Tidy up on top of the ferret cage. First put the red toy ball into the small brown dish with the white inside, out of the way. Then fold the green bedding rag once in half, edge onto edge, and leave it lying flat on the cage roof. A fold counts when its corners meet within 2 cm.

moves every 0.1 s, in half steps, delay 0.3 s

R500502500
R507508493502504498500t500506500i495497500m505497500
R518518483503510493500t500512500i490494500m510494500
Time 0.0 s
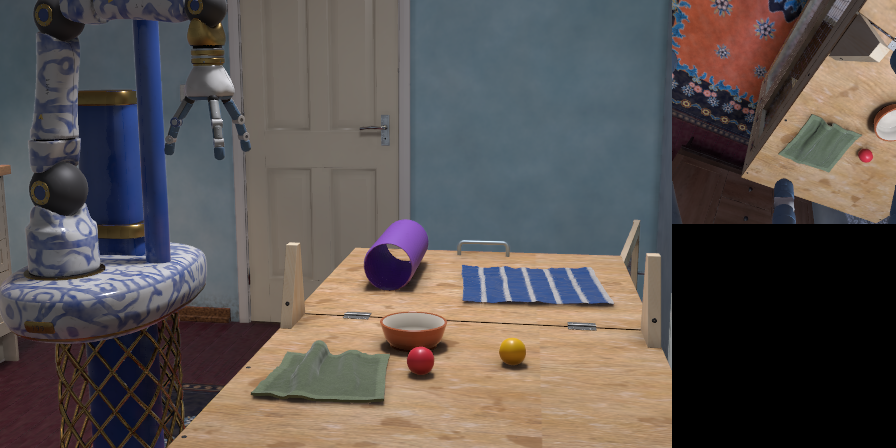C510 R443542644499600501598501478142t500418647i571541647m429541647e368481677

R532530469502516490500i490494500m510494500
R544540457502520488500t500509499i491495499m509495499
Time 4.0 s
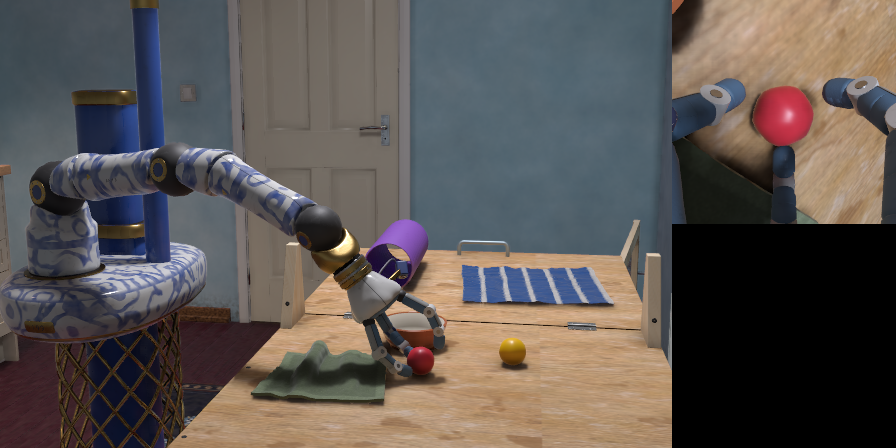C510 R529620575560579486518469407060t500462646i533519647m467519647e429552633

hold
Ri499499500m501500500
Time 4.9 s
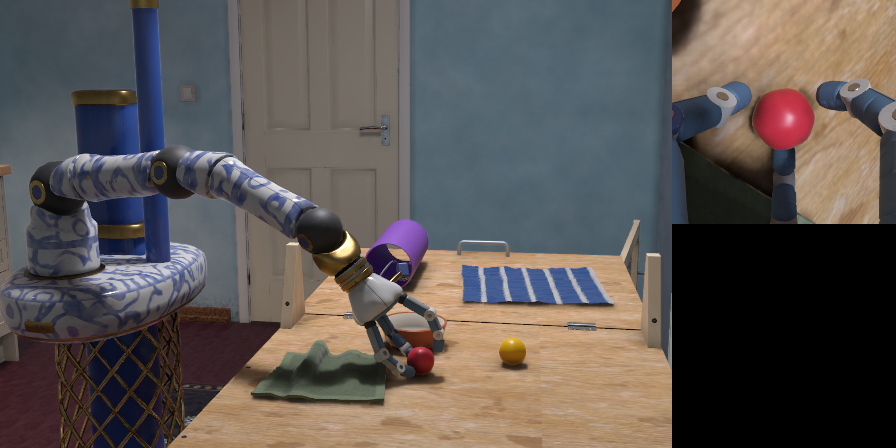C510 R529620575560578486518469407049t500467646i528516647m471517647e429552633

Rt500505500i495497500m505498500
Rt500502499i497498498m503498499
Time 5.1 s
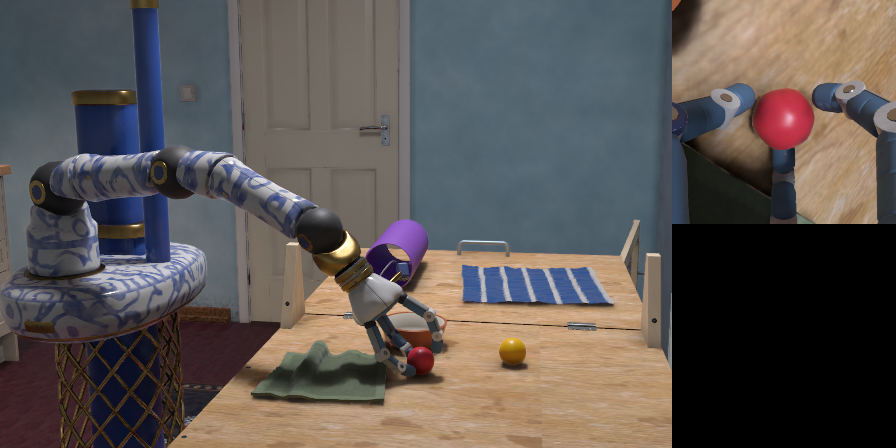C510 R529620575560578485518469407045t500470646i526515647m473515647e429552633

Rt500504498i492496496m507496497
Rt500507497i488493494m511493495
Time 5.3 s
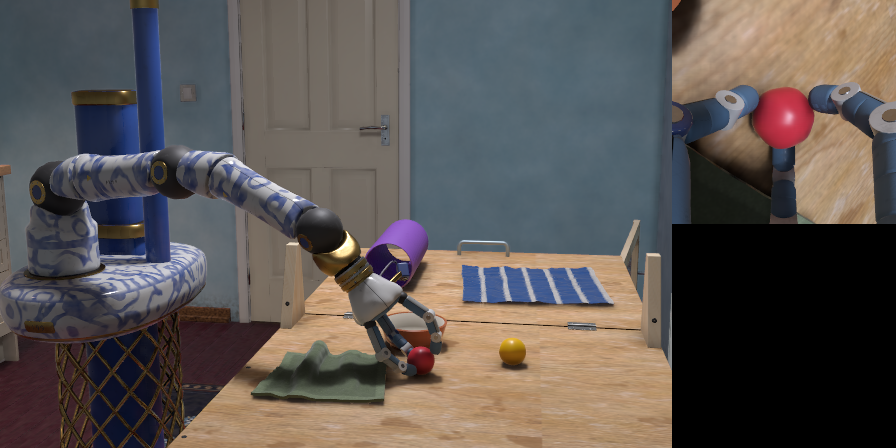C510 R529620575560578485518469407040t500473647i524514647m475515647e429552633

Rt500508497
Rt500508497
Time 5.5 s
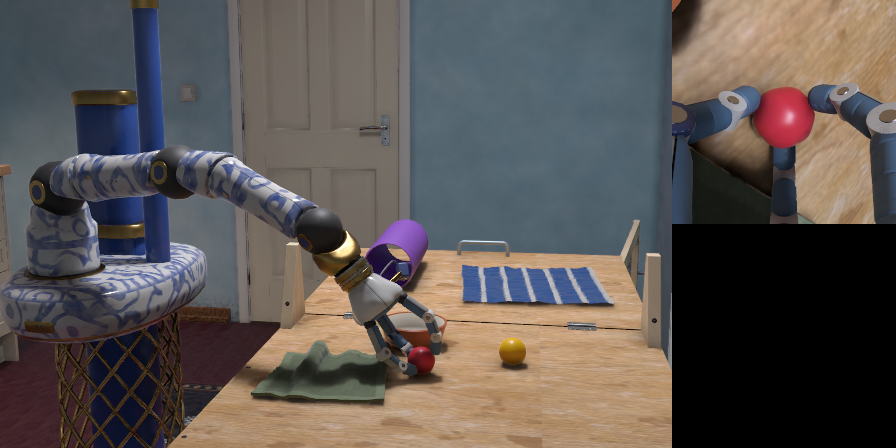C510 R529620575560578485518469407039t500473647i523513647m475514647e429552633

Rm511495496
hold
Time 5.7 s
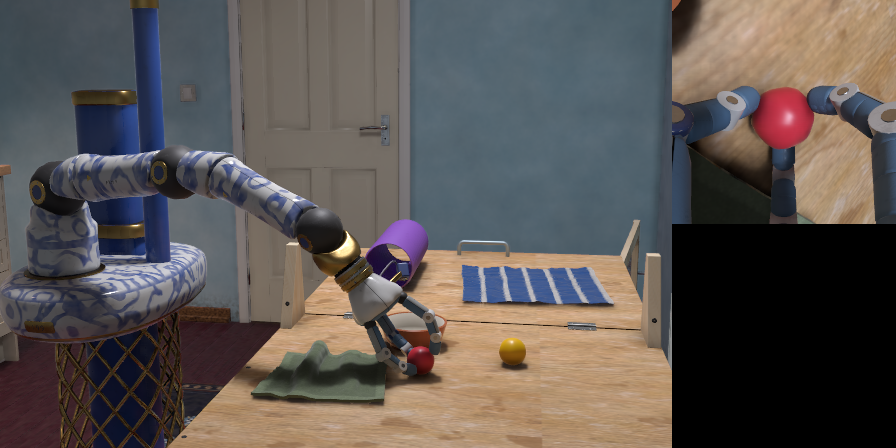C510 R529620575560578486518469407038t500473646i523513646m476513646e429552633

hold
hold
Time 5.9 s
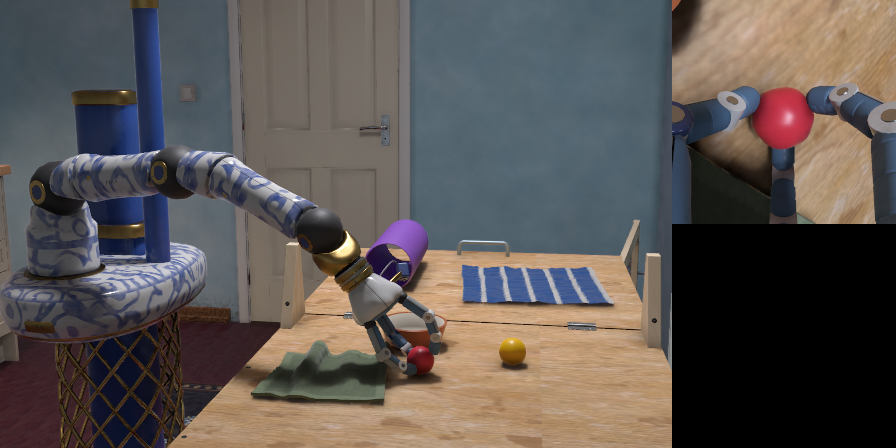C510 R529620575560578485518469407038t500473646i523513646m476513646e429552633

hold
hold
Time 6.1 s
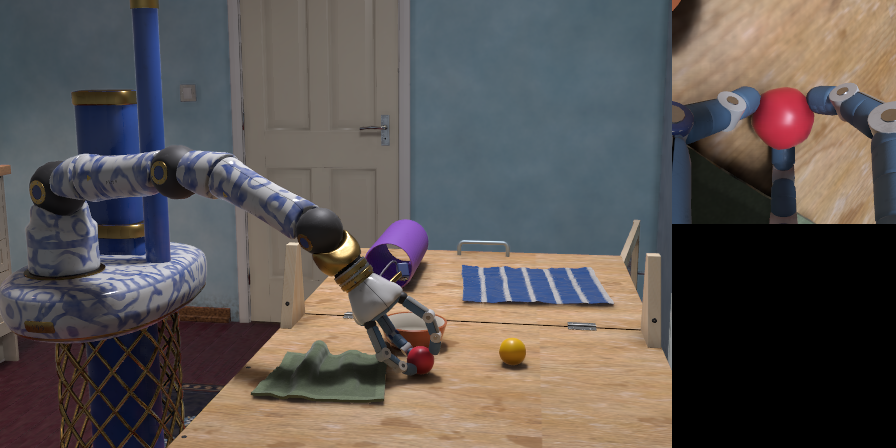C510 R529620575560578485518469407038t500473646i523513646m476514646e429552633

R500504500
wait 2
R495484505501502504500
R492462511501504508500
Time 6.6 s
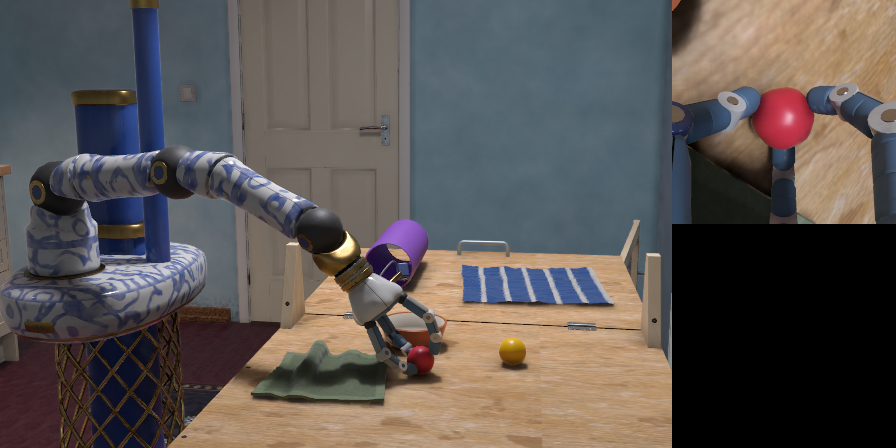C510 R530620575560578485518469407038t500474646i523513646m476514646e429552633

R490442526503506510500
R490434538504508512500
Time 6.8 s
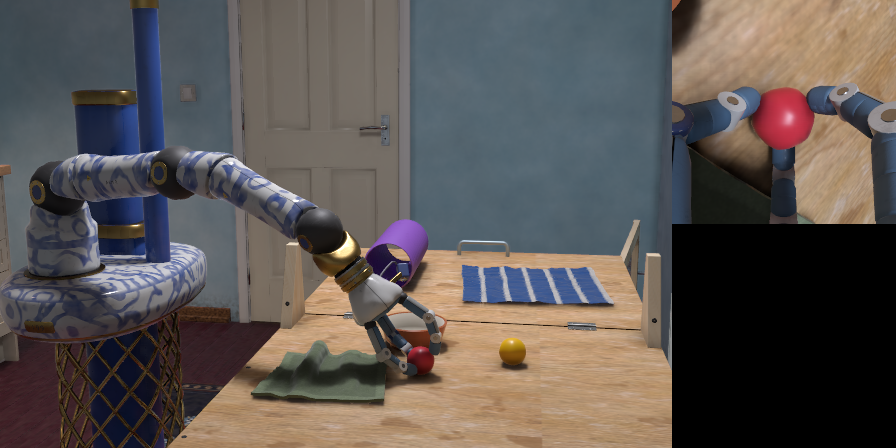C510 R529620575560579485518469407038t500474646i523513646m476514646e429551633

R495436561504508512500
R502450581504508514500
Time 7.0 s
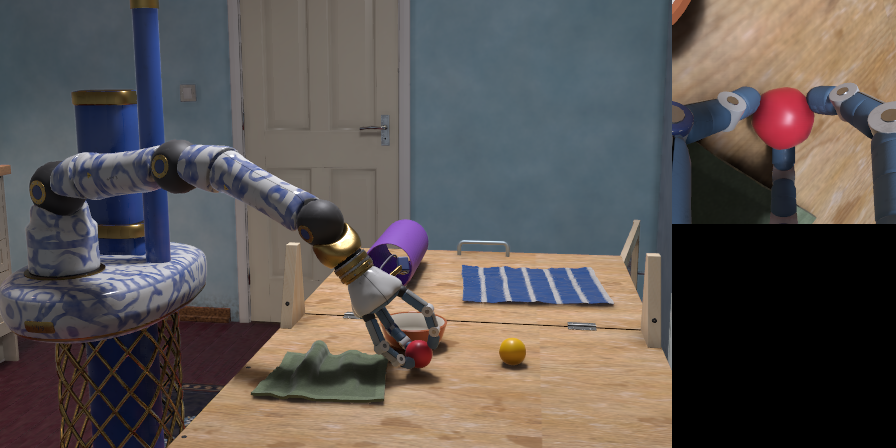C510 R528615577557581485517470406038t500474646i523513646m476514646e429545636

R510472590504508514500
R516494591506508513500
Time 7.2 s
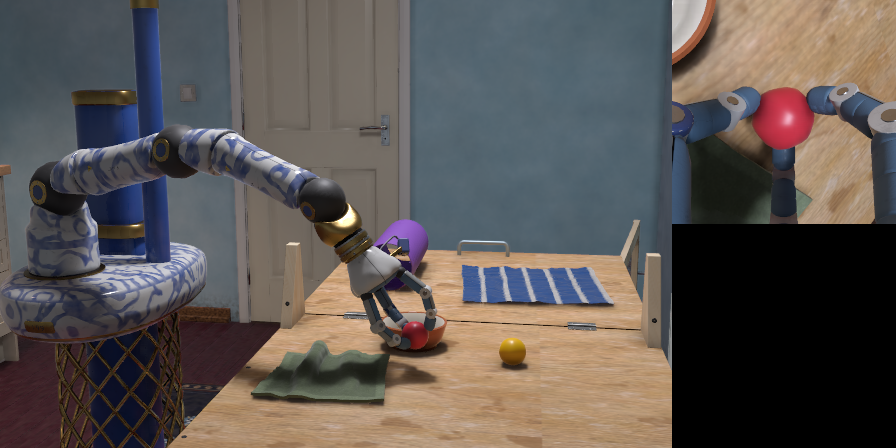C510 R527607581553583484515472405038t500474646i523513646m476514646e430538641

R516508580506508513500
R514514565504506514500
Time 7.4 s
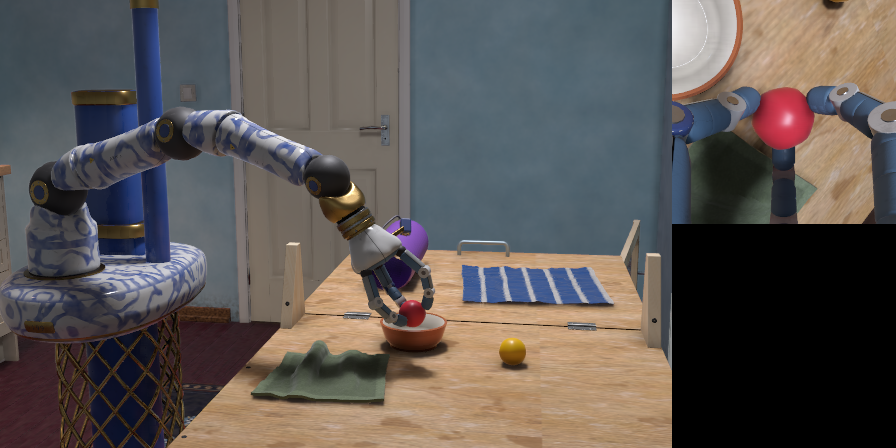C510 R528602591549586484514474404038t500474646i523513646m476514646e431533648

R509518547504506512500
R507520533503504508500
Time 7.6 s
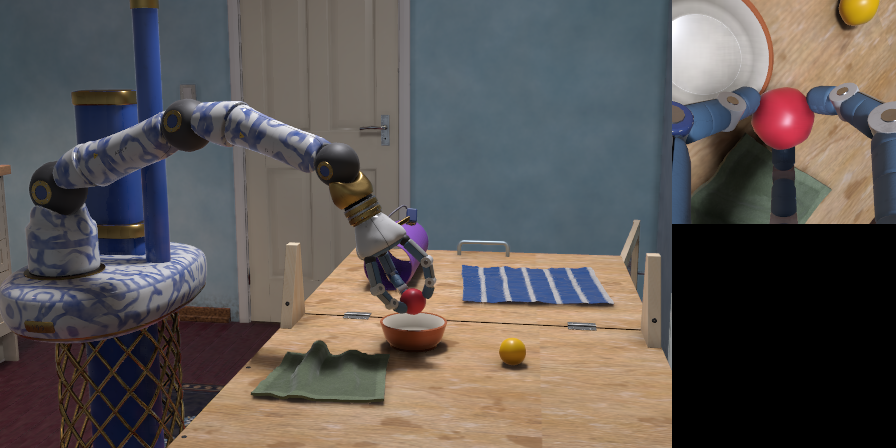C510 R530602600544588485512477403038t500474646i523513646m476514646e433533653

R505512519501502504500
hold
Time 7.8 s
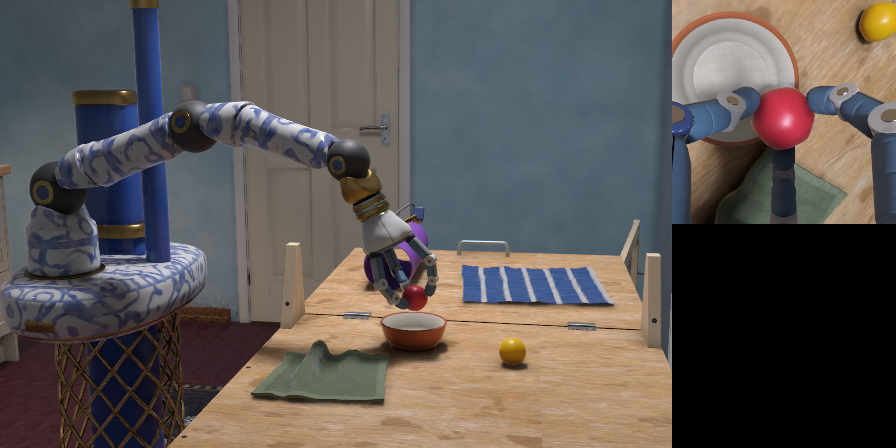C510 R531604607540591485511479403038t500474646i523513646m476514646e435536655

hold
hold
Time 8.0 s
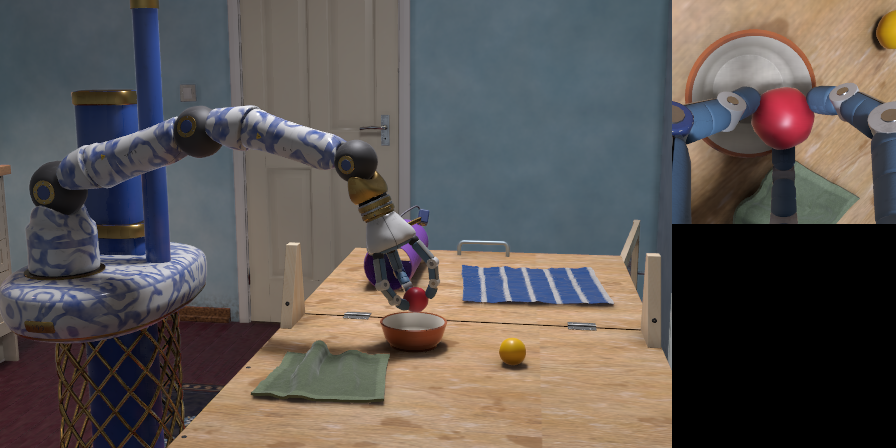C510 R532606610537592485510480403038t500474646i523513646m476514646e436537656

R502520498
R506536497
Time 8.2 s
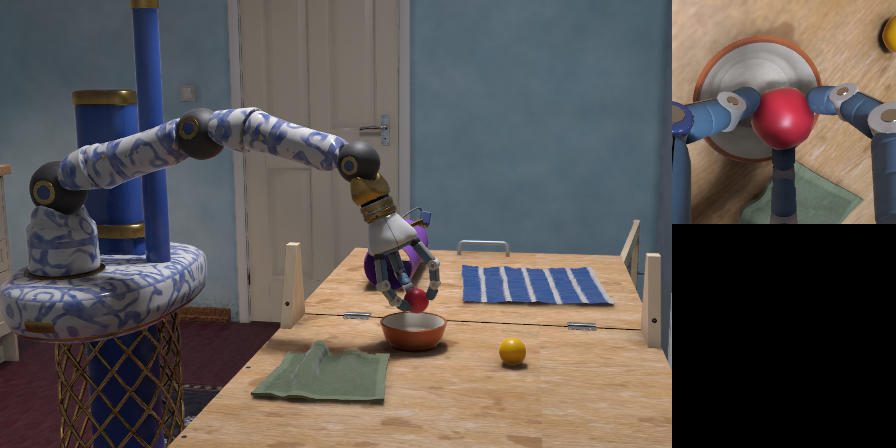C510 R532606610537592485510480403038t500474646i523513646m476514646e436537657

R508544497
R508544497
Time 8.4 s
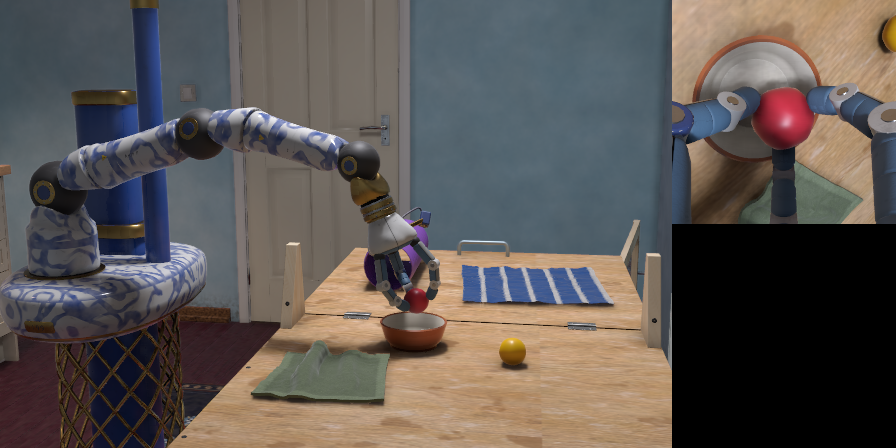C510 R532606610537592485510480403038t500474646i523513646m476514646e436537657

R506538497
R504528497
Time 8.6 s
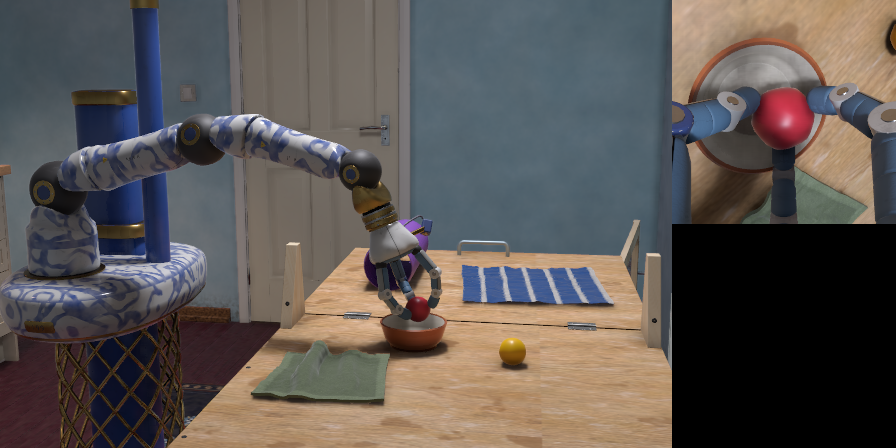C510 R533612610537592485510480403038t500474646i523513646m476514646e438542656

R502514500
hold
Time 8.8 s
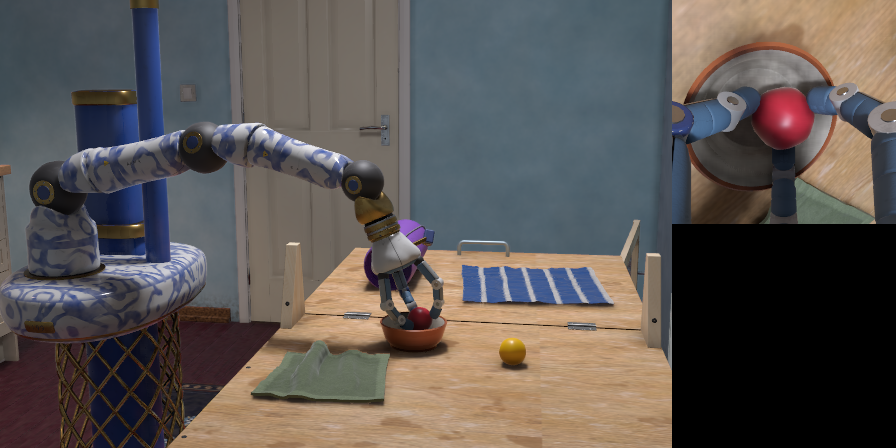C510 R533616609536592485510480403038t500474646i523513646m476514646e438545655

hold
Rt500506498i491496497m508496497
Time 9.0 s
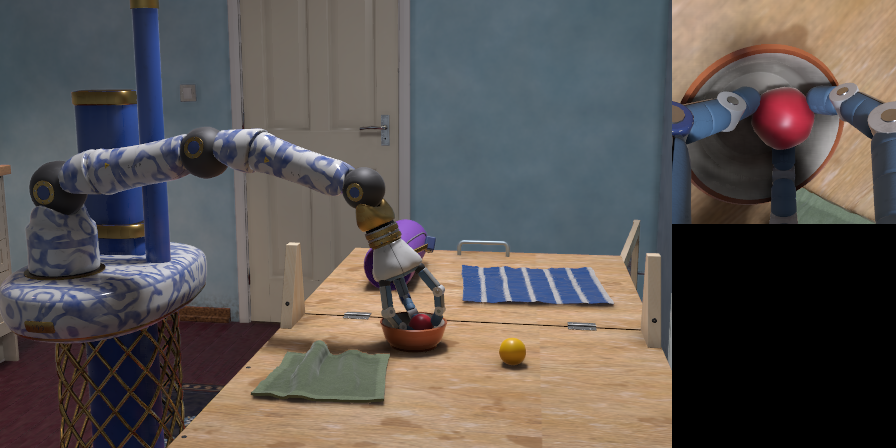C510 R534617609537592485510480403038t500474646i523513646m476514646e438546655

Rt500502499i497499499m503498499
Rt500499500i501500500m499500500
Rt500499500i501500500m499501500
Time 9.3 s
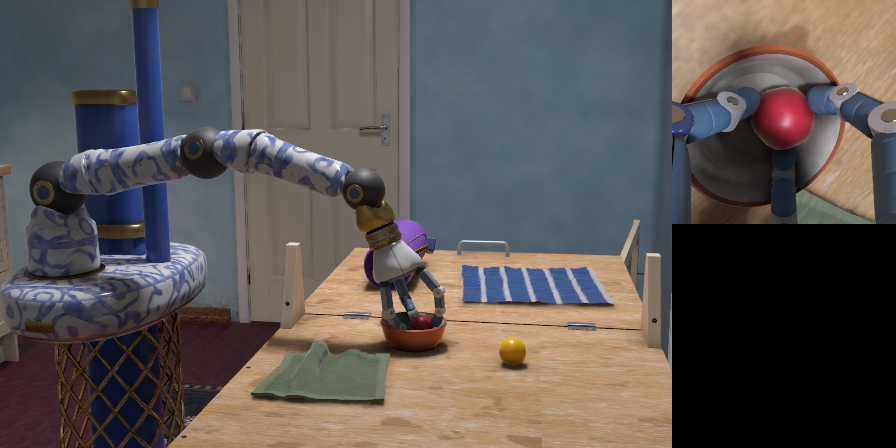C510 R534617609537592485510480403038t500474646i523513646m476514646e438546655

R500502500t500498500i502501500m499501500
Rt500498500m499501500
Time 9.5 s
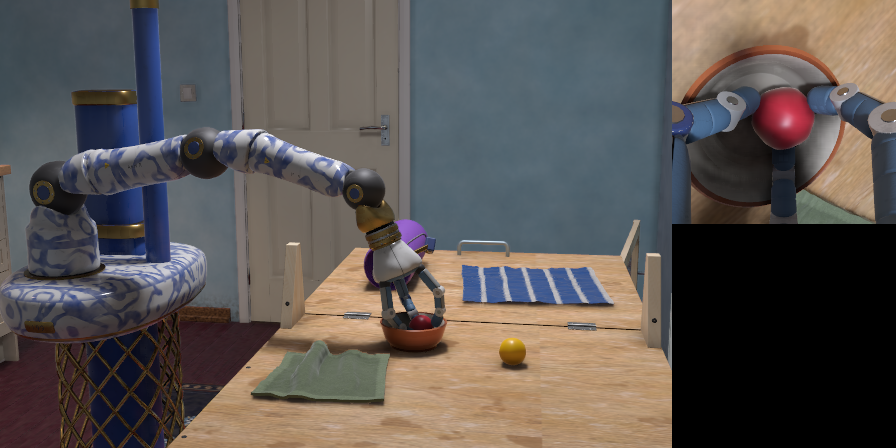C510 R534617609537592485510480403039t500473646i523513647m475514646e438546655

Rm499501500
Ri502501500
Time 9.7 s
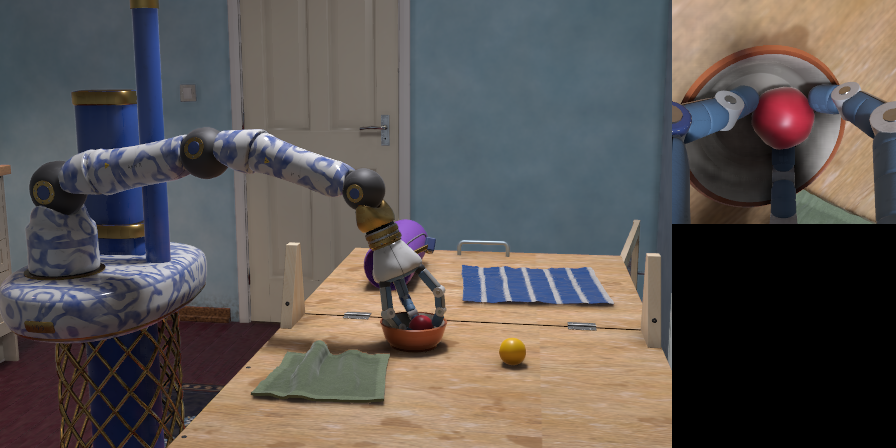C510 R534617609537592485510480403042t500472646i524514647m474515647e438546655

Rt500499500
hold
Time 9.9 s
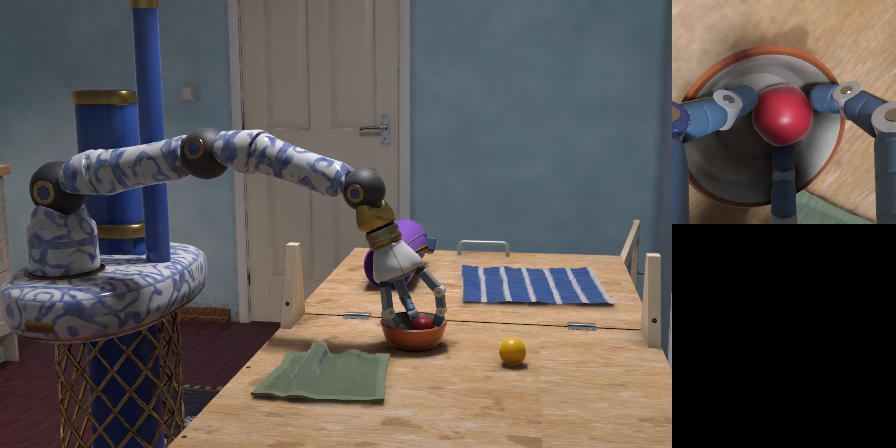C510 R534617609537592485510480403043t500470646i525514647m474515647e438546655

hold
hold
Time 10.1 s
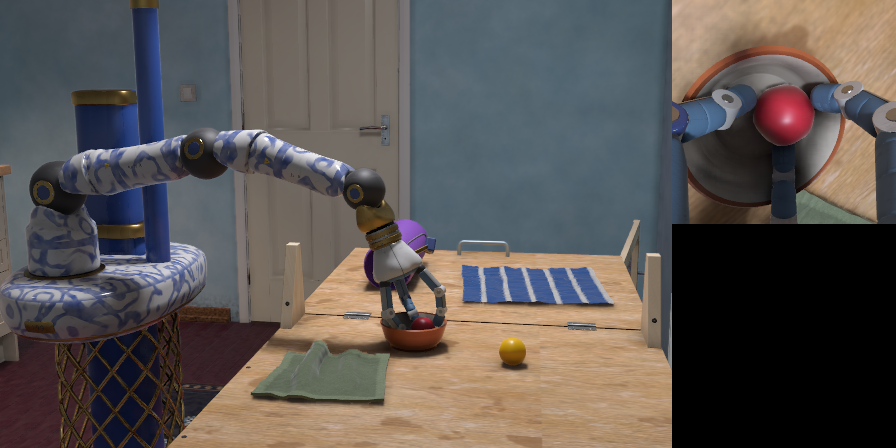C510 R534617609537592485510480403045t500470646i526515647m473515647e438546655

R494482501
R488460502
R473440498502498502500
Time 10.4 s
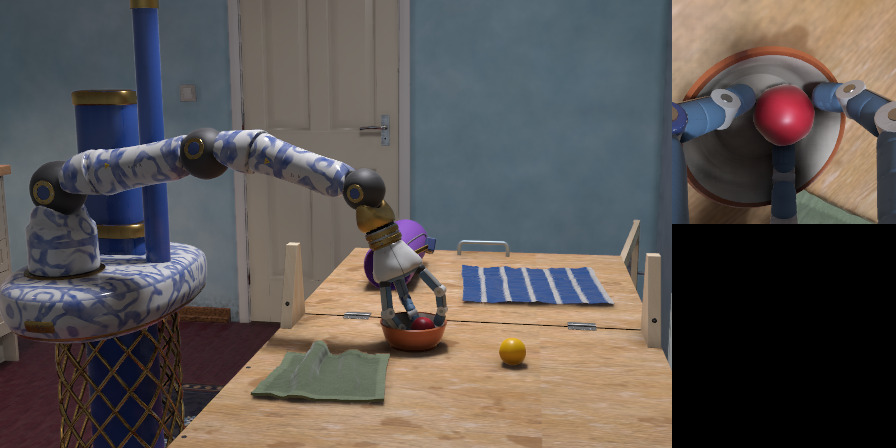C510 R534617609537592485510480403046t500469646i527515647m473515647e438546655

R458436488503498506500t500499500i500501500
R435450470503498510500e471436498
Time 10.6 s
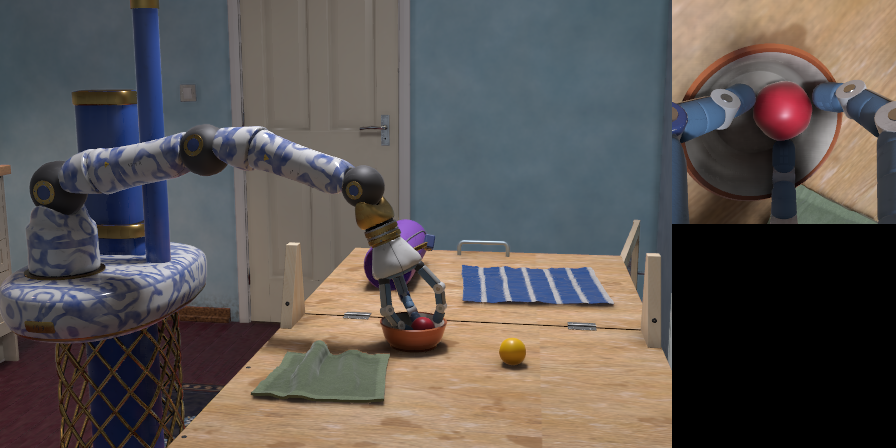C510 R533613609537592485510480403046t500469646i527515647m473515647e438542655

R416474456504496514500
R409494447504494516500
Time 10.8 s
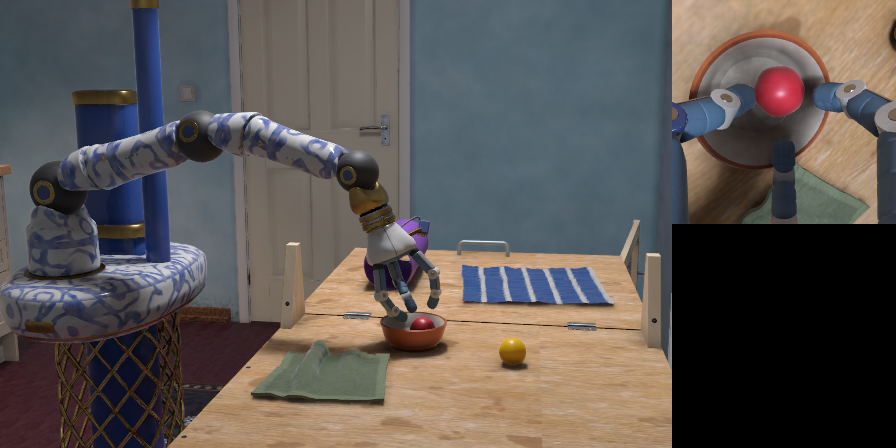C510 R529606608536592486511481402046t500469646i527515647m473515647e435535655

R408506441505492517500
R408512441505492517500
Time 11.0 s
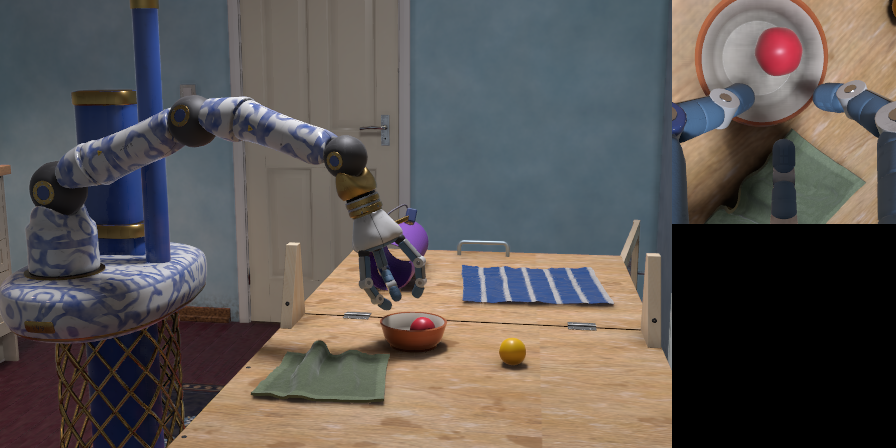C510 R520602604532594488513483402046t500469646i527516647m473515647e432528655

R408514441505494517500
R408516441505494519500
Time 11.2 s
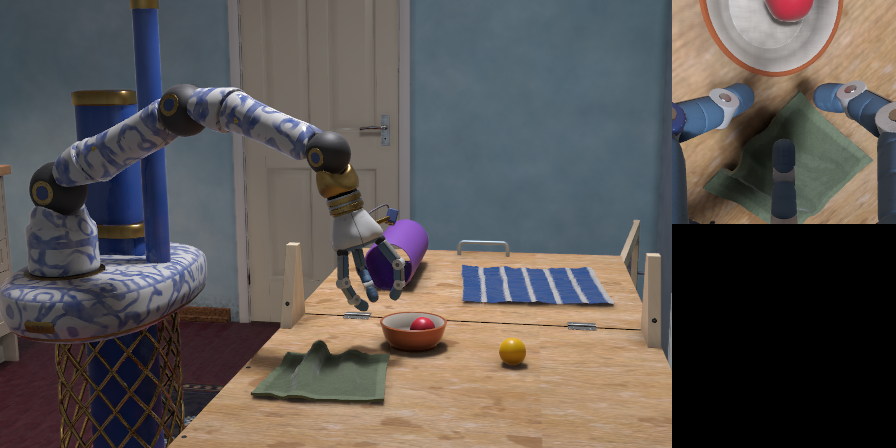C510 R509603597526596490517485403046t500469646i527516647m473515647e428525651

R412518443505492519500
R419524448505494519500
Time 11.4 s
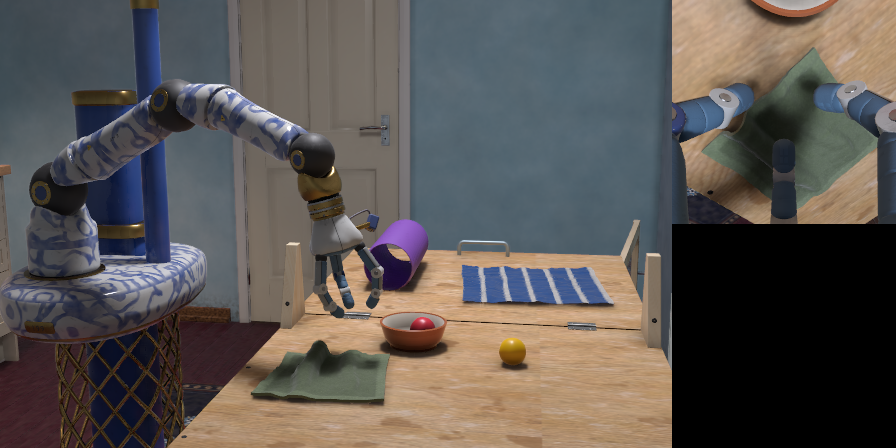C510 R499604591521598492520488403046t500469646i527516647m473515647e425523647

R426528453505494517500
R439528461504494516500
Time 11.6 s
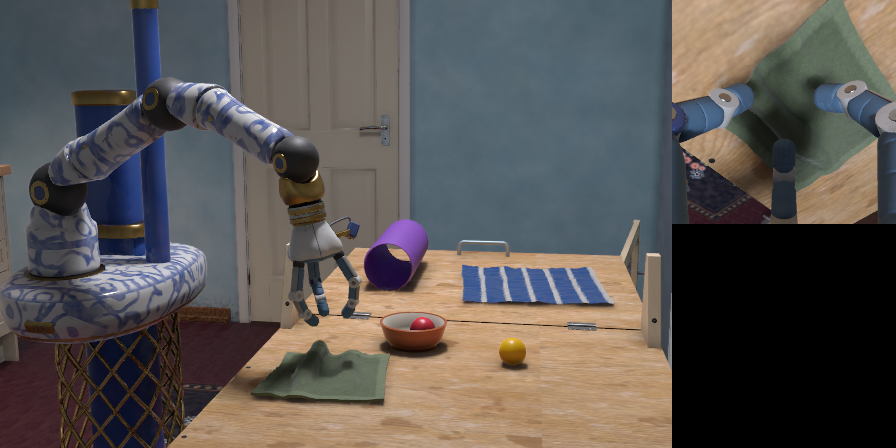C510 R489606585514599495524492403046t500469646i527516647m473515647e423523643

R450526467504496514500
R462522475503496510500
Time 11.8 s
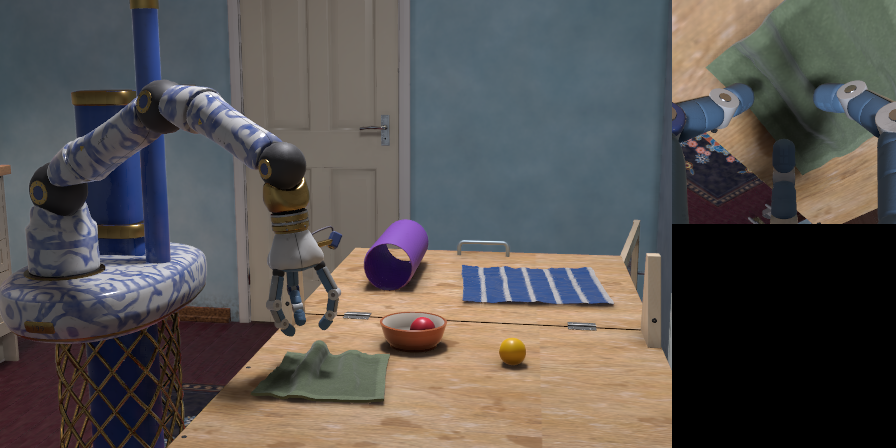C510 R481608580508600497526495404046t500469646i527516647m473515647e422524639

R471520482501498506500
R484512490501500504500
